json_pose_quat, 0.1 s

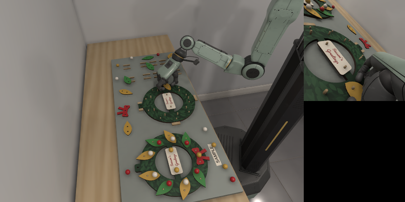R 496 100 884, 1 1 -100, 66 75 2, 24, tips 23 26 129, 23 86 130, 8 53 84, -14 48 75. Base. Camera 310 901 1636, 23 -65 -72, -95 -30 -3
{"arm": {"position": [0.496, 0.100, 0.884], "rotation": [0.002, 0.351, 0.936, 0.008], "gripper": 0.024, "thumb": [0.023, 0.026, 0.129], "index": [0.023, 0.086, 0.130], "middle": [0.008, 0.053, 0.084], "ring": [-0.014, 0.048, 0.075]}, "base": [0.000, 0.000, 0.000]}

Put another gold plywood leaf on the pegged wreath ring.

{"arm": {"position": [0.496, 0.099, 0.893], "index": [0.022, 0.086, 0.131], "middle": [0.008, 0.053, 0.089], "ring": [-0.014, 0.048, 0.079]}}
